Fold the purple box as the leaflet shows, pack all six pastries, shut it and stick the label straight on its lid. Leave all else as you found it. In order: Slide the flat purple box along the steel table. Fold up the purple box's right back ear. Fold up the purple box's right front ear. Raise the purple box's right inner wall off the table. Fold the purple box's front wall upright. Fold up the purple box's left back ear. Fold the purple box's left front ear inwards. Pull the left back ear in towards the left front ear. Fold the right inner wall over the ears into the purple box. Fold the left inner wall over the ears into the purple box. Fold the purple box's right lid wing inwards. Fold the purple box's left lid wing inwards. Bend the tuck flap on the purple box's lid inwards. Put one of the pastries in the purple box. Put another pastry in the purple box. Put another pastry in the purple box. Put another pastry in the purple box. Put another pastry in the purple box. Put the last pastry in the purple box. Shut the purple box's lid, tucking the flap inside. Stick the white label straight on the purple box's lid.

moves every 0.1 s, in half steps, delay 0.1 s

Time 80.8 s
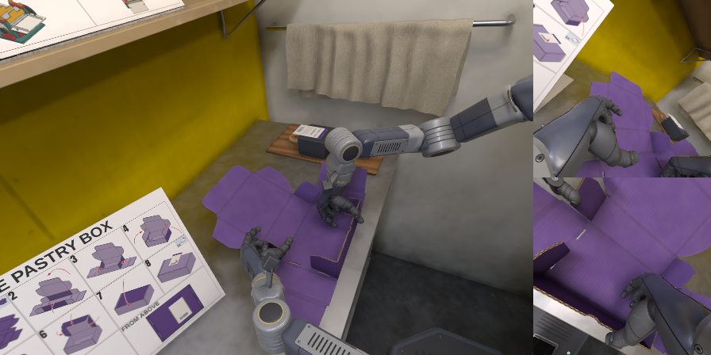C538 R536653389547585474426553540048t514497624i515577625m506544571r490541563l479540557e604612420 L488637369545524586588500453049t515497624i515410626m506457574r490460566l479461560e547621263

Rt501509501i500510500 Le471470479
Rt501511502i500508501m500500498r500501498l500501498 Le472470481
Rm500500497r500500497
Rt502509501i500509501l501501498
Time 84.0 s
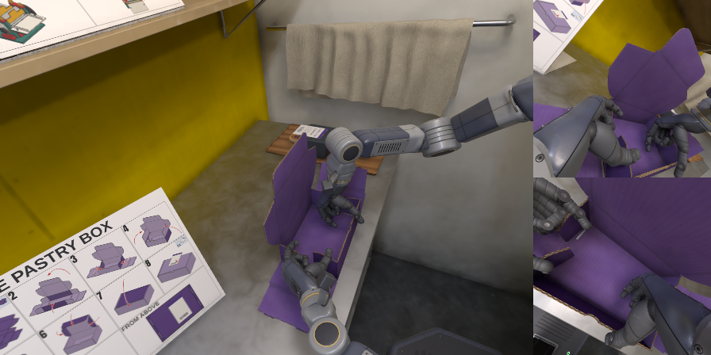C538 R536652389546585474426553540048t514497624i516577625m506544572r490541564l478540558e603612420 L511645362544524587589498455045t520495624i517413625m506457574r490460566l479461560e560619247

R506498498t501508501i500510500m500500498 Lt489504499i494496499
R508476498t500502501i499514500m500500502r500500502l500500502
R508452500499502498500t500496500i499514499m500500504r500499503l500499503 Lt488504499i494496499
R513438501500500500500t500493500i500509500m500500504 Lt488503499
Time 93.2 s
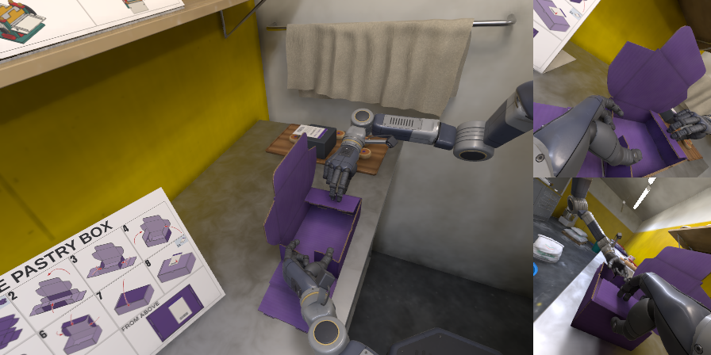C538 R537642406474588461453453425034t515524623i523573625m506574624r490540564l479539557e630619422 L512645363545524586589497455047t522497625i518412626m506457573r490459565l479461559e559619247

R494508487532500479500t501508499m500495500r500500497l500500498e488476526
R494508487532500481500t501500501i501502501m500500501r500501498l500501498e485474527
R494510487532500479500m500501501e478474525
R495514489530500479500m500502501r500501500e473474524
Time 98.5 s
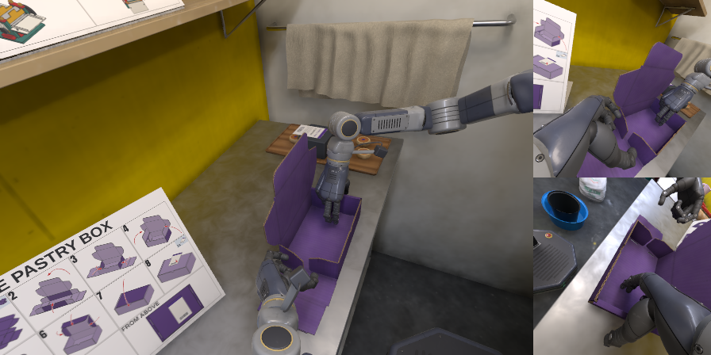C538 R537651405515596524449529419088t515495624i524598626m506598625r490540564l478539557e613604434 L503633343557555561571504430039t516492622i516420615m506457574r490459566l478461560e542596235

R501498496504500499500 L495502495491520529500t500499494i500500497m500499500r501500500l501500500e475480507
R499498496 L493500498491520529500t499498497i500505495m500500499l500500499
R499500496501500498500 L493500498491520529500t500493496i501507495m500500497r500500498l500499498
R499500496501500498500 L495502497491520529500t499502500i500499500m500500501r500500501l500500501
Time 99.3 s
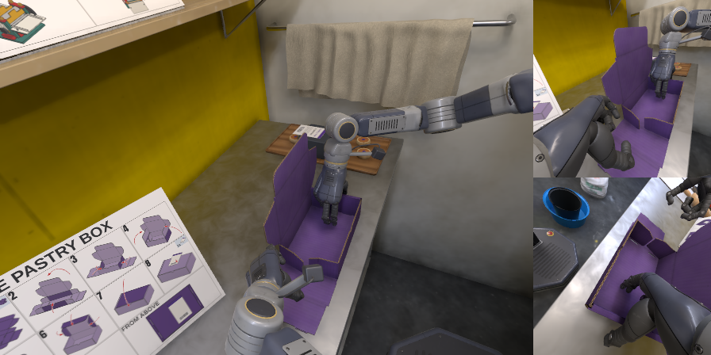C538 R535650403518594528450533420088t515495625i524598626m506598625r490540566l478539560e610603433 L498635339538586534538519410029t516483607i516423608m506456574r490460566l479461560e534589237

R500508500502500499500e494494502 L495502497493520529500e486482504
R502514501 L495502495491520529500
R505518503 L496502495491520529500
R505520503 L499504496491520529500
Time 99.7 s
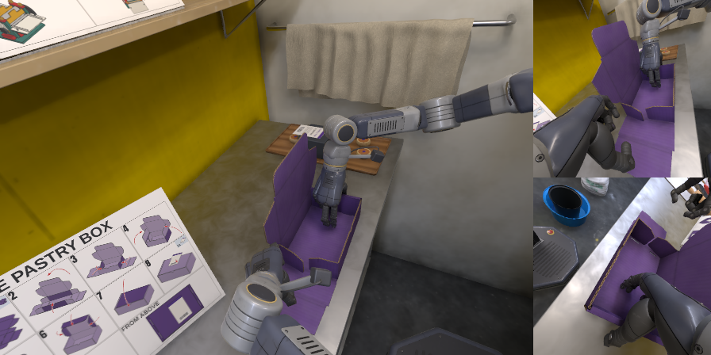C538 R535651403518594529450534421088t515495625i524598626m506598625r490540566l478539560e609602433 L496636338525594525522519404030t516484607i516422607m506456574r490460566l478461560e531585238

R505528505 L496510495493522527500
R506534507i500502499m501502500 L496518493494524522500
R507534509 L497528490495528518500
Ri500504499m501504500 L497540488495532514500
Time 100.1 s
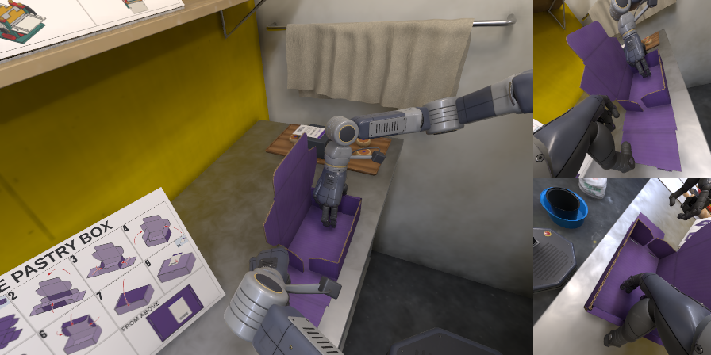C538 R535653403516595526449531420086t515495625i524596626m506596625r490540566l478539560e610603433 L495638336508598516502516401030t516484607i516422607m506456574r490460566l478461560e530584239

R508532508i500505500 L499548488496534507500e489516522
Ri499506500m500505501 L501550487495536504500
Rm500505501 L500550485496534501500
Ri499506499m500505501 L501546487498530501500
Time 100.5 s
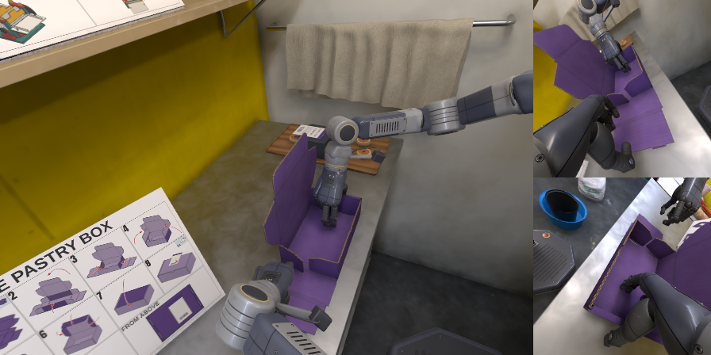C538 R535653403515596524449528419086t515495625i524596626m506597625r490540566l478539560e611604433 L494649333503599511473511405030t516484607i516422607m506456574r490460566l478461560e528588244

Ri499507498m500505500 L502528491498518501500
Rm500506500 L499508498
Ri499508498
Ri499508498 L499500502500500500500
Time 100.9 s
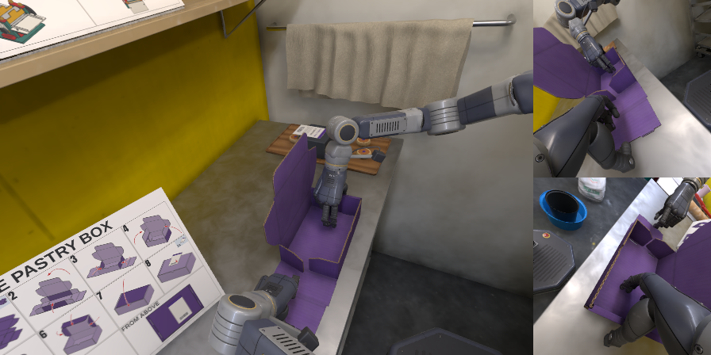C538 R535653403514596524449528419087t515495625i524596626m506597625r490540566l478539560e611604433 L495655330504599510459510409030t516484607i516422607m506456574r490460566l478461560e527591248

hold
Ri499508498m500506501
hold
R505532505512500491500i499508498m500507501
Ri499509498 L498500501
L496500501
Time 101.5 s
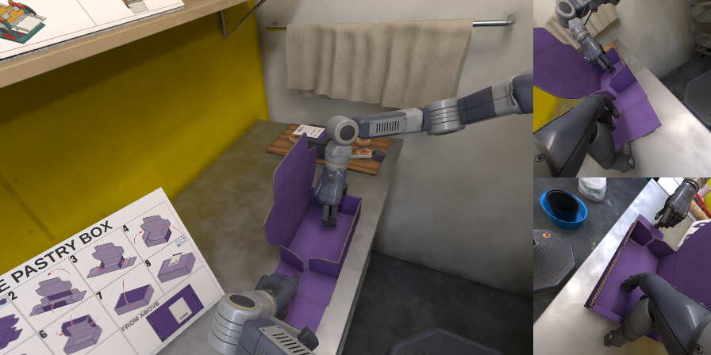C538 R535653403515596524449528419087t515495625i524597626m506598625r490540566l478539560e611604433 L495655331504599510459510409030t516484607i516422607m506456574r490460566l478461560e527591248

hold
Ri499509497
Ri498510497
Rm500507501
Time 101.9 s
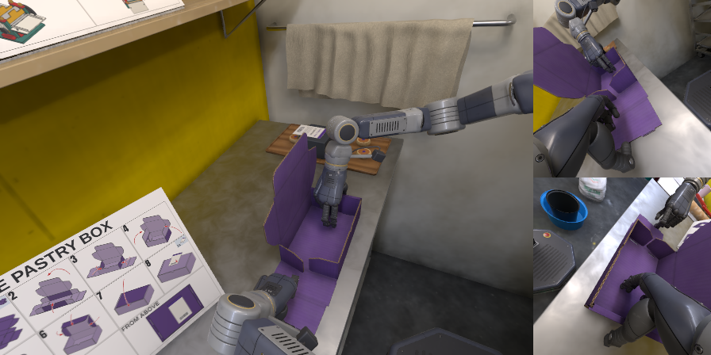C538 R535653403515596524449528419087t515495625i524597626m506598625r490540566l478539560e611604433 L494655331504599510459510409030t516484607i516422607m506456574r490460566l478461560e527591248

L499510502
Rm501508501 L499524502
L499530504e497506511
Ri498510497 L499522504e494502510
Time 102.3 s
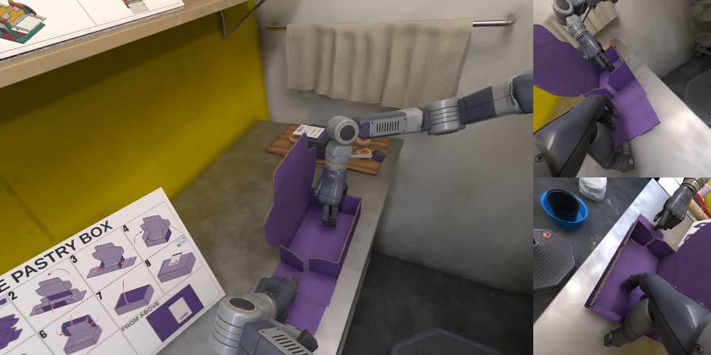C538 R535653403514596525449529419088t515495625i524598625m506598625r490540566l478539560e611604433 L494659331504599510459510409030t516484607i516422607m506456574r490460566l478461560e527592249

L502512506e498504507
Ri498511497 L505506509e499504504
L506502513e497502505
Rm500509502 L506502515e494502508
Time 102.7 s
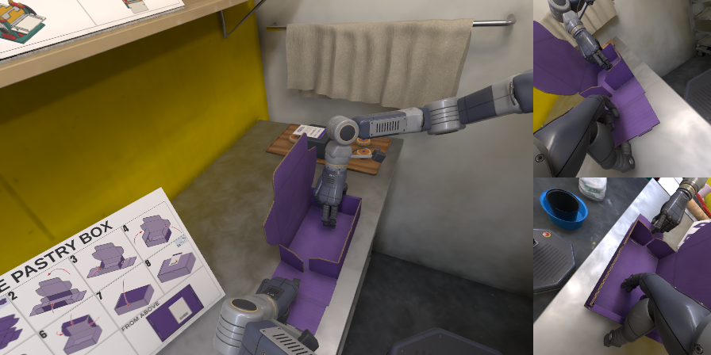C538 R535653403514596525449529419089t515495625i523600625m507598625r490540566l478539560e611604433 L495661332504599510459511409030t516484607i516422607m506456574r490460566l478461560e527593250

Ri499507499 L503494512e495498504
L505480509499502498500
Ri499507498 L505470511496502501500t500498499
Ri500509497m500510501 L506468515491500505500
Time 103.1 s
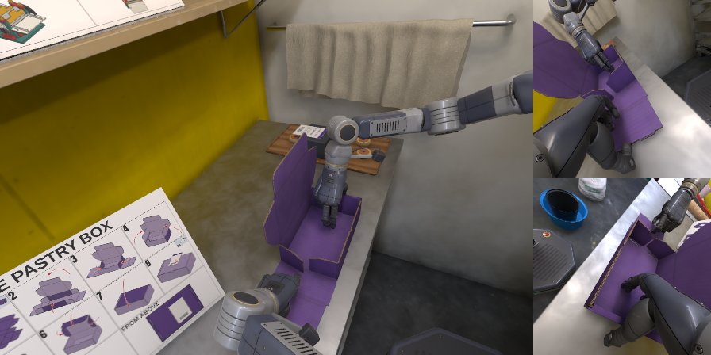C538 R535653403514596525449529419088t515495625i523599626m507597626r490540566l478539560e611604433 L496658333504600509459510409032t516486608i516422607m506456574r490460566l478461560e526592250

L510468520487500506500t500497498
Ri500507497m500511500 L513468523483502507500
L514472527481500507500t500496498
L515476531481500507500
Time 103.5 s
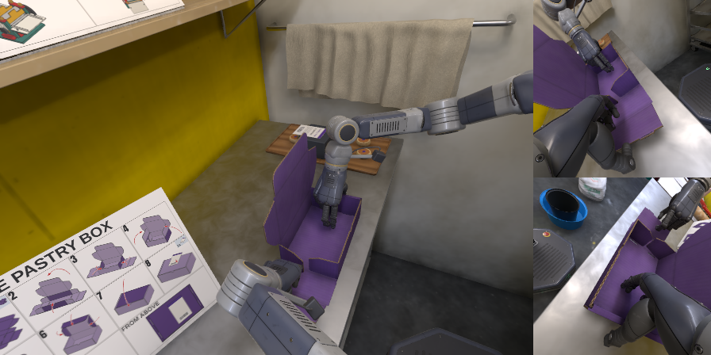C538 R535653403514596525449529419088t515495625i523600625m507597625r490540566l478539560e611604433 L497651335499600497458497409032t516486608i516422607m506456574r490460566l478461560e522585251

Ri500506498m499512501 L509484516t499496498
Rm499512500 L491494484506500498500e510502483
Ri500505499 L481510462518500491500e528526465
Ri500504499m499512501 L479530460524500489500e534546472
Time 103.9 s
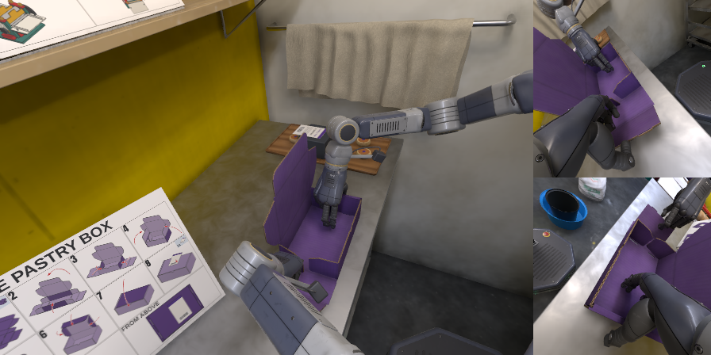C538 R535653403514596525449528419090t515495625i523601624m507598625r490540566l478539560e611604433 L496648335497600495459495409028t516482606i516422607m506456574r490460566l478461560e520580252

Ri500503499 L484544471522500490500t500502500e530552488
L489546484518500491500t500503501e523548500
Ri501502500 L494536493512500492500e516534504
L498516499
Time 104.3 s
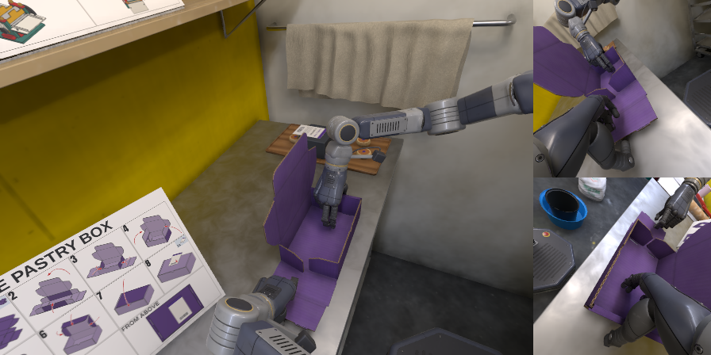C538 R535653403514596525449529419089t515495625i523600624m507597625r490540566l478539560e611604433 L494656330504599510459511410028t515483606i516422607m506456574r490460566l478461560e527590248

Ri501502500m499513501
hold
Ri501501500
Rm498514500 L502506508
Ri501501500 L508514521498500501500
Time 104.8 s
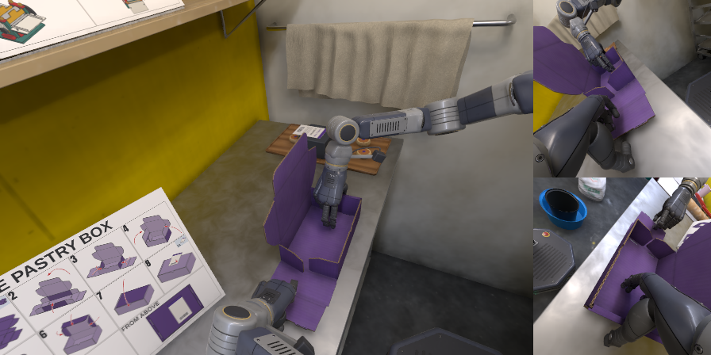C538 R535653403514596525449528419089t515495625i523600625m507597625r490540566l478539560e611604433 L494658330506599512459514410030t515484607i516422607m506456574r490460566l478461560e527592249

Ri501501500 L512510528495500504500
Ri501500500m498515500 L511498526493500504500
L510484522491500505500
L509472518491500505500
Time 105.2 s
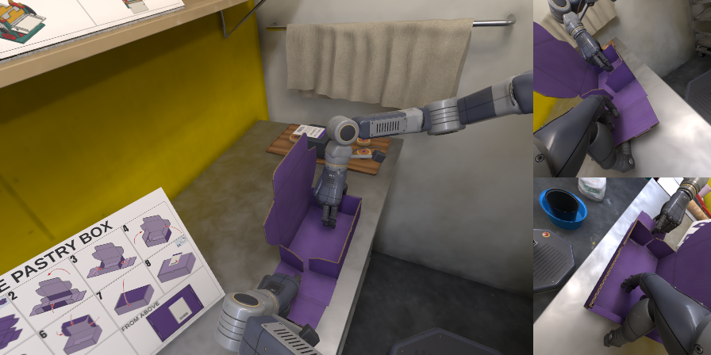C538 R535653403514596525449528419088t515495625i523600625m507597625r490540566l478539560e611604433 L496660334504599510459511410030t515484607i516422607m506456574r490460566l478461560e526592251

Rm498516500 L507466517491500505500e482464501
Ri501499501 L507464517490500503500
Rm497516500 L510462520492500502500t501500500
Rm497517500 L512456528
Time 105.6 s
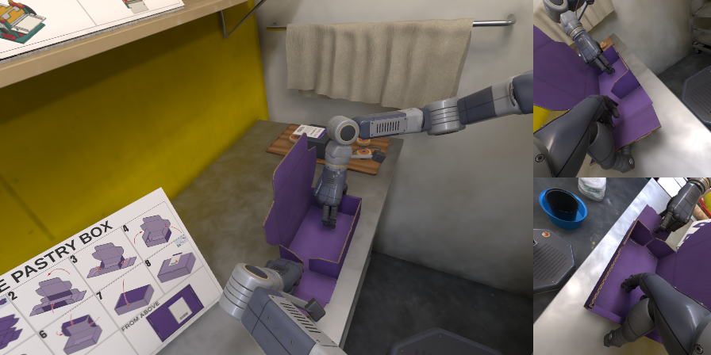C538 R535653403514596525449528419088t515495625i523600625m507597625r490540566l478539560e611604433 L497654337501600503458503409030t515484607i516422607m506456574r490460566l478461560e522585251

Ri501498500m497517499 L516452535
L519448540e483472515
L523450548504500499500e484474517
Rm497518499 L525456553507500496500e487486520
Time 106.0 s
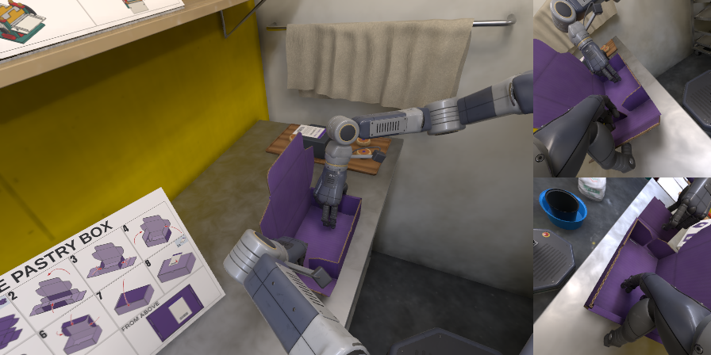C538 R535653403514596525449528419088t515495625i523600625m507597625r490540566l478539560e611604433 L501642344500600500458500409031t516485607i516422607m506456574r490460566l478461560e519580254

Ri502497501 L526464555509500495500e488496524
L528472559511500495500e488500526
Rm497519499 L530478562511500495500
L530484564511500495500
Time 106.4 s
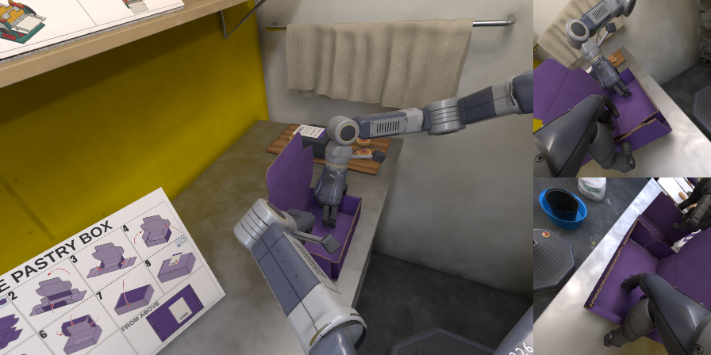C538 R535653403514596525449528419088t515495625i523600625m507597625r490540566l478539560e611604433 L507633356503600507458508409031t516485607i516422607m506456574r490460566l478461560e516578259

Ri502496501 L529496560511500495500t499499499
Rm496520498 L526508557513500494500e500526529
L517512541513500494500e503524520
L507508519
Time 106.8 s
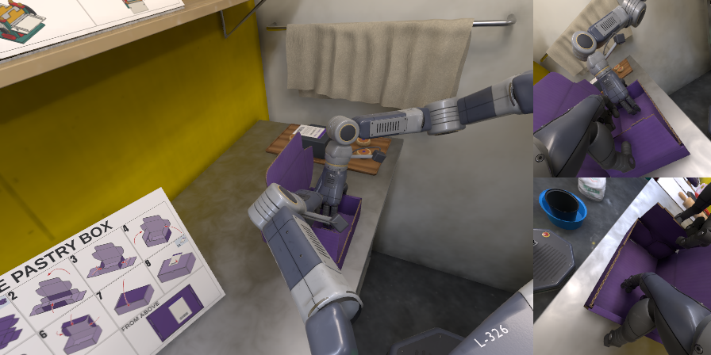C538 R535653403514596525449528419088t515495625i523600625m507597625r490540566l478539560e611604433 L513631369507599514459516410030t516484607i516422607m506456574r490460566l478461560e515582266

Ri502495501m496520498
hold
Ri502494501
Rm496521498 L492500488
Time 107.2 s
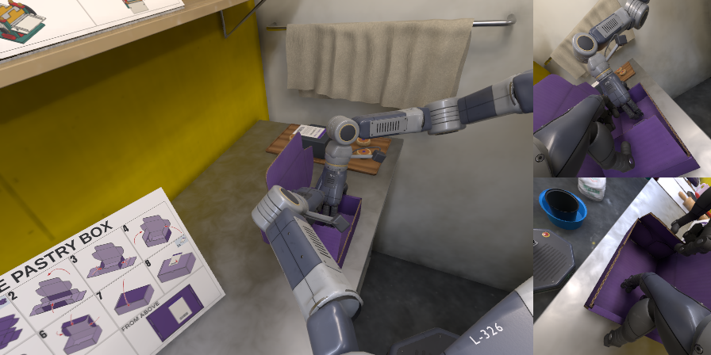C538 R535653403514596525449528419089t515495625i523600625m507598625r490540566l478539560e611604433 L515632372508598519459521411030t516484607i516422607m506456574r490460566l478461560e515583267

L479494460
L466494435t500501500
Rm496521498 L457504420e522504444
Ri501496500 L454512417499498498500e526504443
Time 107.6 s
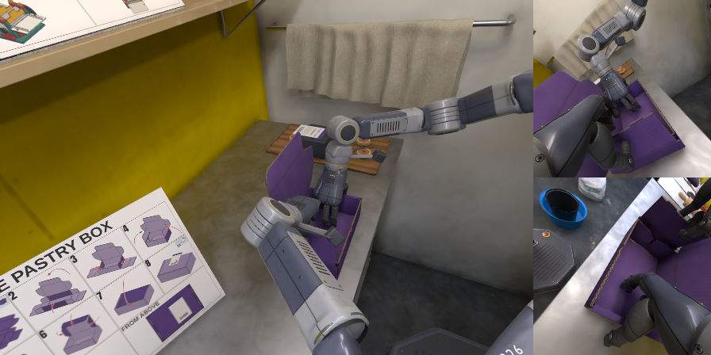C538 R535653403514596525449528419088t515495625i525598626m506598625r490540566l478539560e611604433 L510631362508598519459521411030t515484607i516422607m506456574r490460566l478461560e518584261

L454518417499494498500t501501500e529506446
Ri500497500 L460504424500486500500
R505532505i499501500 L468480430500476500500
Ri498504500m497521498 L482454434502472499500
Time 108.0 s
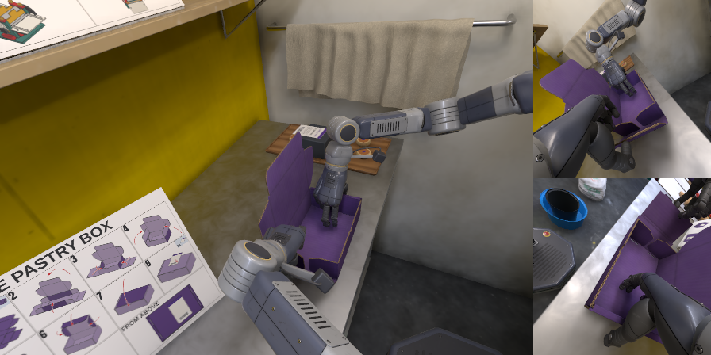C538 R535653403514596525449529419086t515495625i525594626m506598625r490540566l478539560e611604433 L501633344507598520467521408030t516484607i516422607m506456574r490460566l478461560e524585248

L500436438504476499500e546472432
Ri498505500 L510436445503482497500e544470440
Ri499505499 L509448456503486497500e539480454
Ri498506499 L505466474504492499500e527490472
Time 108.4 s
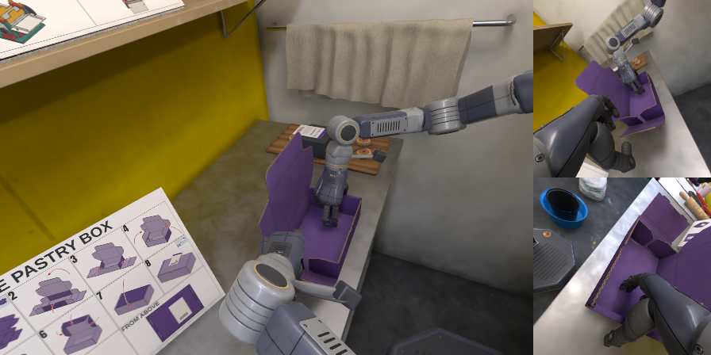C538 R535653403514596525449529419087t515495625i524595626m505599625r490540566l478539560e611604433 L502619331504597524483524405030t516485607i516422607m506456574r490460566l478461560e534581233

Rm499519499 L502486491
Ri498507499
Ri498507498m499518499
Ri498508498m500518499
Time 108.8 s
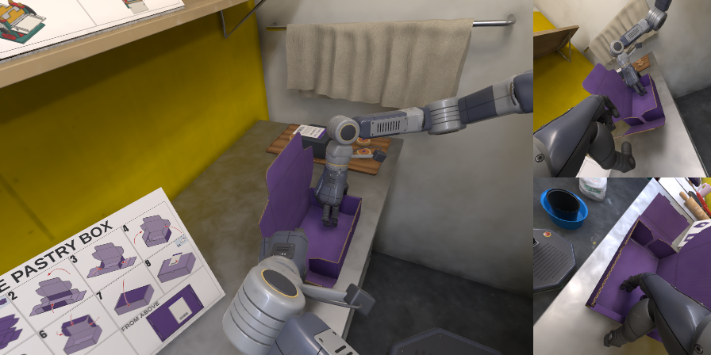C538 R535653404515596525449529419087t515495625i524595626m505600625r490540566l478539560e611604433 L502616328503597526485526405030t516485607i516422607m506456574r490460566l478461560e538579229

hold
Ri499507498m500517499 L496502501
Ri499507498 L494504502
hold
hold
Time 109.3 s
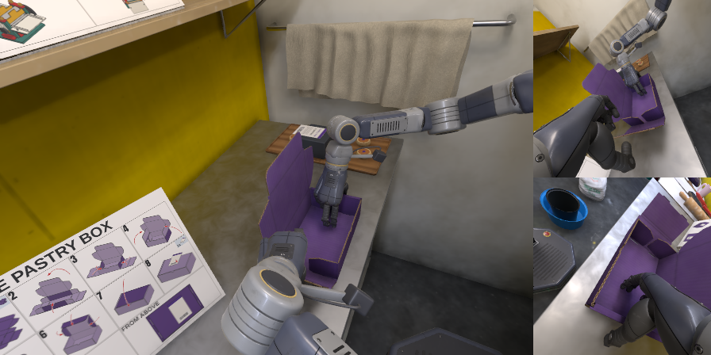C538 R535653404514596525449529419088t515495625i524598626m506600625r490540566l478539560e611604433 L502616328504597526485526405030t516485607i516422607m506456574r490460566l478461560e538579230

Rm500516500
hold
Li500500501
Ri499503499 Lt500501504i500497506m500500504
Lt503508512i501488515m499498521
Ri500502500 Lt499517516i504477516m498477542
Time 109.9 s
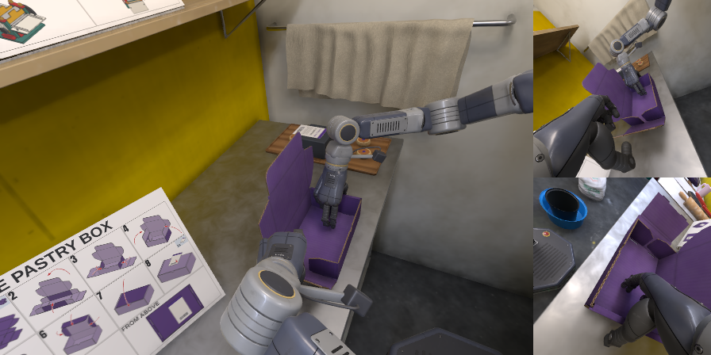C538 R535653403514596525449529419090t515495625i523601625m506598625r490540566l478539560e611604433 L502616328504597526485526405031t516485608i516421609m506456575r490460566l478461560e538579230

Lt499523512i506478510m500445545
Ri500501500 Lt498519505i506486502m501446529
Lt501511501i505496500m502459510
Ri500500499 Lt499504500i502499500m501481500
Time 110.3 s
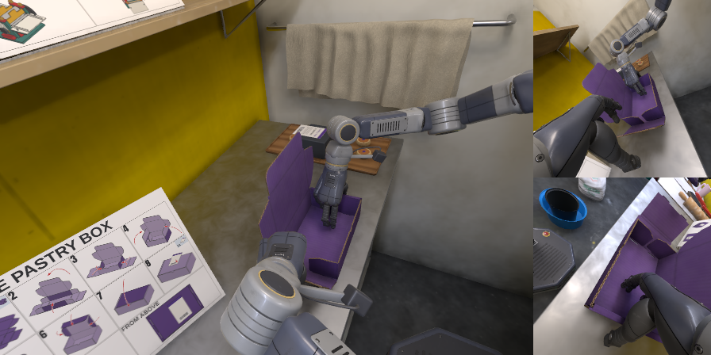C538 R535653403514596525449529419089t515495625i523601625m507598625r490540566l478539560e611604433 L502616328504597526485526405088t516507624i521395624m505412625r490460566l478461560e538579230

Ri500499500 Lt499502500
Rm499517499 Lt498496501i500507501m500504499
Lt499487501i500512501m500512500
Lt500487501i500513500m500512500
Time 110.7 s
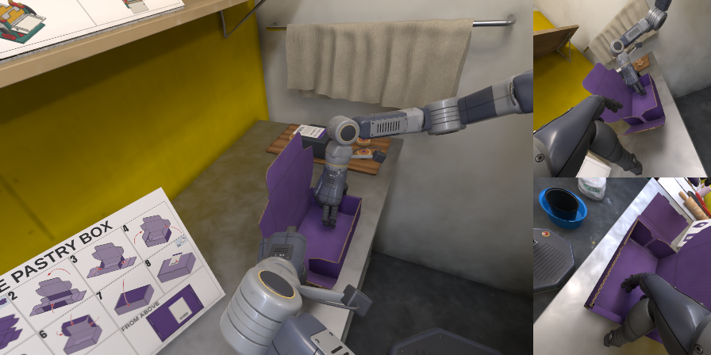C538 R535653403514596525449529419089t515495625i523600625m507598625r490540566l478539560e611604433 L502616328504597526485526405096t515511623i523396625m506395625r490460566l478461560e538579230

Ri500498501 Lt500489500i500511500m500512500
Li500512500m500512500
Li500513500m500512500
Ri500497501m499518499 Lt500498498i500505500m500511500
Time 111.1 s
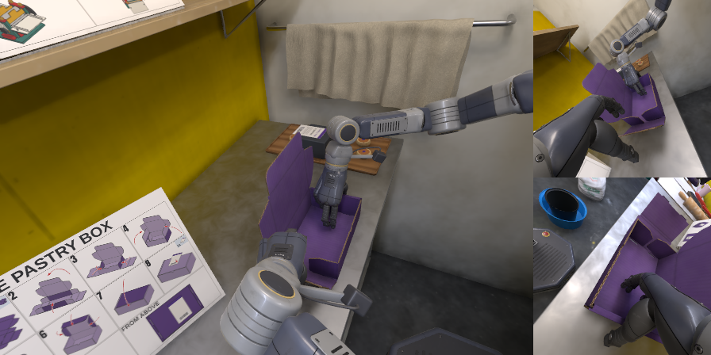C538 R535653403514596525449529419089t515495625i523600625m507598625r490540566l478539560e611604433 L502616328504597526485526405069t515496626i523412625m506411625r490460566l478461560e538579230

Lt500491500i500505500m500505500
Rm498518499 Lt500493500i501500500m501500500
Lt500493500i500506499m500503499r500500499l500500499
Ri501496501 Lt500499500i500502500m500502500r499500500l501500500
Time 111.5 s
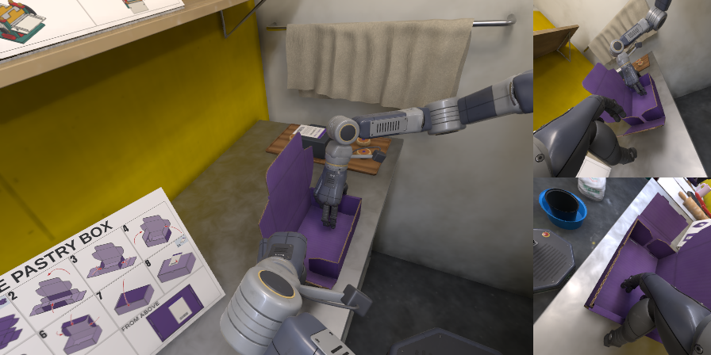C538 R535653403514596525449528419089t515495625i523600625m506598625r490540566l478539560e611604433 L502616328504597526485526405055t515490625i523420625m506420625r490460566l478461560e538579230

Lt500496500i500501500
Rm498519499 Lt501490499i500504500m500504500r500500499l500500499
Lt500497500i500499500m500499500r501500500l500501500
Ri501495500 Lm500499500
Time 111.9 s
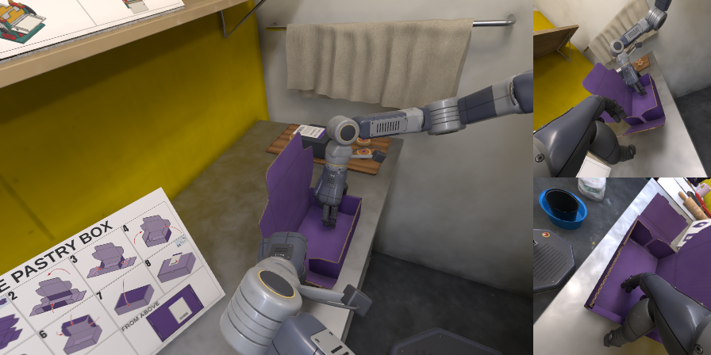C538 R535653403514596525449528419089t515495625i523600625m506598625r490540566l478539560e611604433 L502616328504597526485526405047t515485624i524423625m506423625r490460566l479461560e538579230

Rm498519498 Lr500500501l500500501
Rm498520498
L499502502
L496508501502502499500
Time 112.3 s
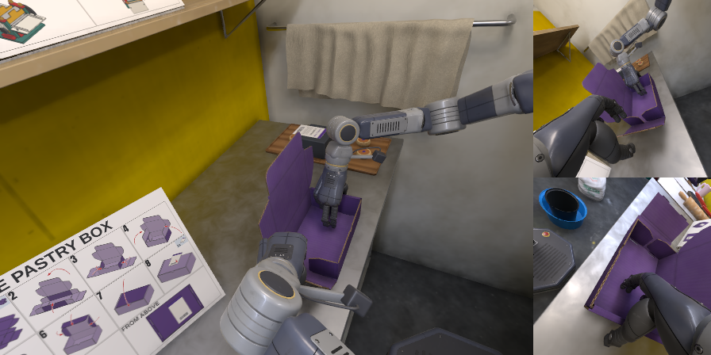C538 R535653403514596525449529419087t515495625i524597625m506597625r490540566l478539560e611604433 L502616328504597526485526405048t515485625i524422625m506422625r490460566l478461560e538579230

L493524498506506498500
L488540495511510495500
L486548494513512494500
Ri501498501 L484550494514514496500e503540518
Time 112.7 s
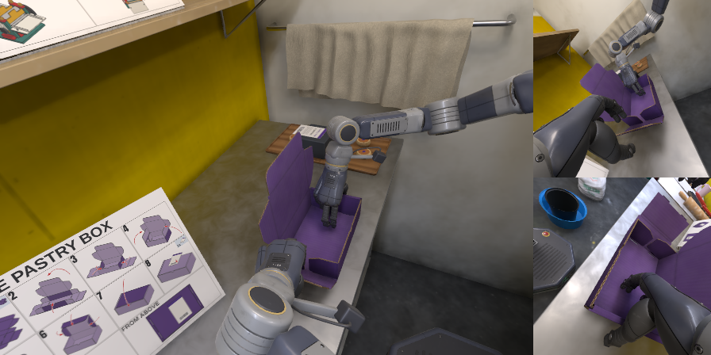C538 R535653403514596525449529419087t515495625i524598625m506598625r490540566l478539560e611604433 L501621327507595530481531407048t515485625i524422625m506422625r490460566l478461560e539585231

L486550494514514496500e500534521
L486550494514514496500e498534523
L486548494514512496500e495530526
L488542495512512497500
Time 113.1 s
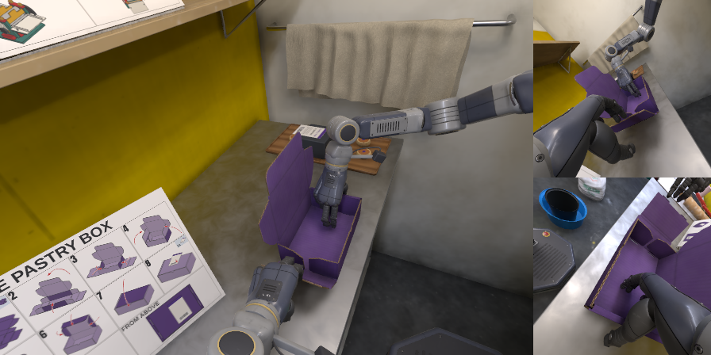C538 R535653403514596525449529419088t515495625i524598625m506598625r490540566l478539560e611604433 L498632326513591539473541413048t515485625i524422625m506422625r490460566l478461560e539594236

L493526498
Ri500498501 L496508501502502499500
hold
Ri500499501
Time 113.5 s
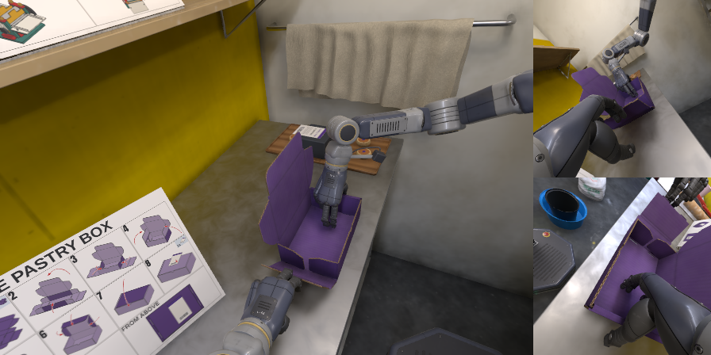C538 R535653403514596525449529419088t515495625i524598625m506598625r490540566l478539560e611604433 L496638325517588544469547417048t515485625i524422625m506422625r490460566l478461560e538597240

hold
hold
Rm499520498
L500500500
Ri500499500
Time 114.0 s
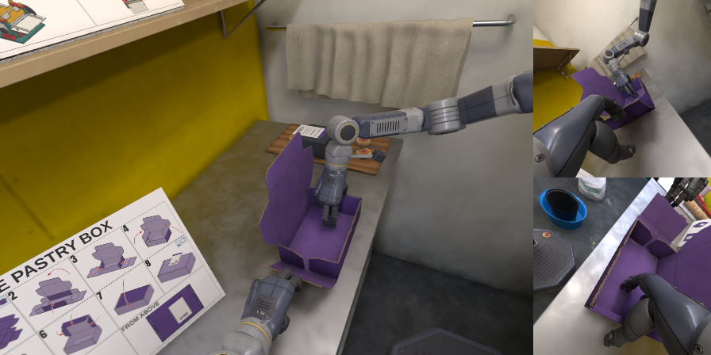C538 R535653403514596525449529419088t515495625i524598626m506598625r490540566l478539560e611604433 L497637325517588544469547417048t515485625i524422625m506422625r490460566l478461560e538597240

hold
Ri500499499
hold
L504506514503500497500
L511512534513500494500
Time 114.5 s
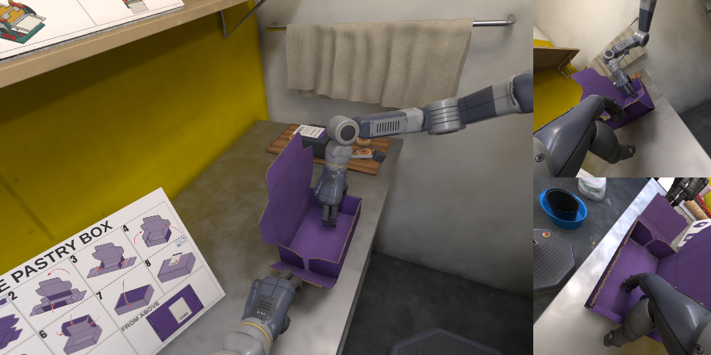C538 R535653403514596525449529419088t515495625i524598625m506598625r490540566l478539560e611604433 L497637325517588544469547417048t515485625i524422625m506422625r490460566l478461560e538597240

L520506549515500494500
L525490553510500497500e501514510
Ri500500501 L526480557504500499500e496504507
L527474559503500497500e494502508
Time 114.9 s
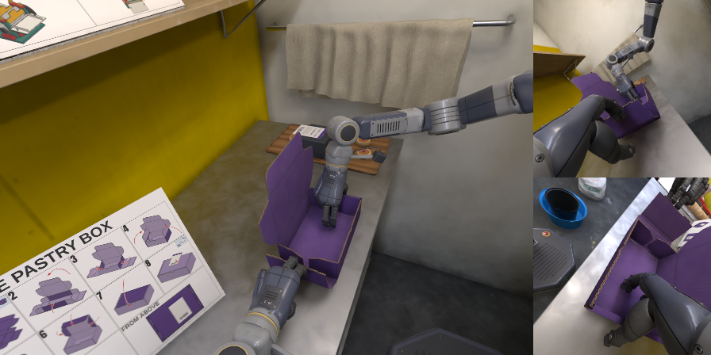C538 R535653403514596525449529419088t515495625i524598625m506598625r490540566l478539560e611604433 L501637334519583552471555422048t515485625i524422625m506421625r490460566l478461560e539602243

L529480560
L529492560
L527502561
L527508559e489508522
